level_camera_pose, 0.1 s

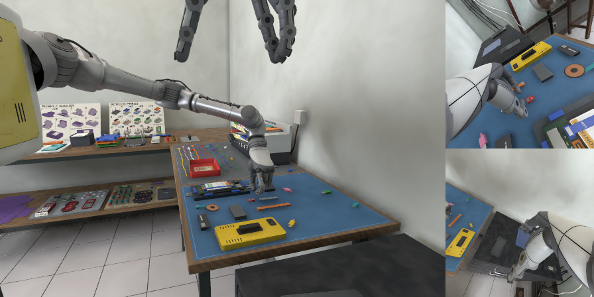R 10 -45 314, 0 100 0, 100 0 4, 104, tips 9 -10 133, 25 112 135, 7 113 135, -11 113 131. L 103 331 692, -9 99 -5, -24 3 97, 5, tips 17 -35 122, 18 -67 123, 7 -47 79, -11 -44 70. Base. Camera 364, 0 25 97, 100 2 0
R503489328500600500600500504104t500500500i500500500m500500500r500500500 L526583423491599495476503597005t500500500i500500500m500500500r500500500 B500500500

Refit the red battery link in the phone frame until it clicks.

R502489328500600500600500504104 L524586423491599494475503597007t500501500m500500501r500500501
